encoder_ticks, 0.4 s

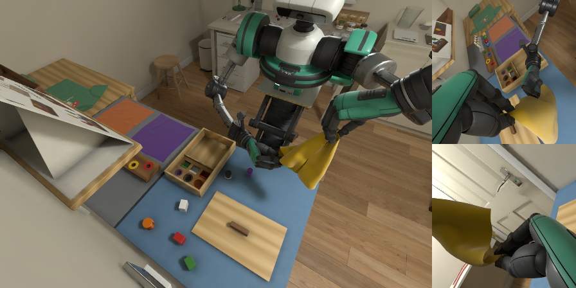R joints 35 24 -50 99 104 -18 25, 475 133 975, -23 97 4, 97 23 1, 0, tips 14 42 125, 21 53 126, 3 52 126, -13 47 122, -28 48 110. L joints 101 42 -51 69 111 -108 -50, 516 222 1195, 1 -1 -100, 0 100 -1, 0, tips 16 -38 125, 22 -51 126, 3 -47 126, -12 -47 122, -27 -49 109. Torso joints 239. Base. Camera 919 162 1534, -53 -36 -77, -53 85 -3
2451,2318,1484,3178,3236,1843,2328,0,14,42,125,21,53,126,3,52,126,-13,47,122,-28,48,110,3198,2527,1465,2827,3316,814,1483,0,16,-38,125,22,-51,126,3,-47,126,-12,-47,122,-27,-49,109,239,0,0,2048

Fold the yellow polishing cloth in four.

2744,2418,1403,3212,3137,1583,2517,0,16,53,121,20,45,124,4,49,124,-13,47,122,-28,48,110,3120,2676,1452,2895,3357,834,1415,0,16,-50,122,21,-43,123,4,-44,124,-12,-47,122,-27,-49,109,238,0,0,2048
